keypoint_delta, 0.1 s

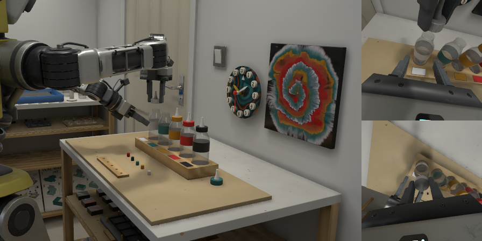R -85 249 1511, 0 100 0, 94 0 -34, 36. L -132 327 1489, 74 57 37, 44 0 -90, 61. Base. Camera 448, 1 21 98, 100 -3 0

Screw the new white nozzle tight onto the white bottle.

R500500502509500497490500504 L501500500500500499500500499 B500500500
